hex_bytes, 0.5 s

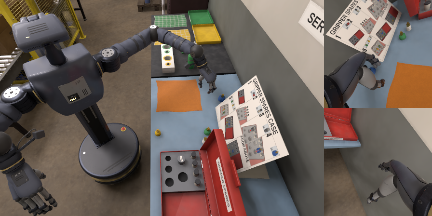R -416 640 166, 0 100 0, 60 0 -80, 96, tips 15 -12 123, 21 106 124, 4 106 125, -13 107 122, -28 104 102. L 226 768 754, -1 100 0, -71 0 71, 47, tips 15 -16 124, 23 -77 125, 7 -78 125, -10 -40 66, -21 -39 60. Base. Camera 880, -3 78 63, 100 4 0

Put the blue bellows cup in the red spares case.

8008008008008008000008008008008008008008008008008008008008008008003F74A88AB8007F07CA832800800800800800800800800800800800800800800800800800800
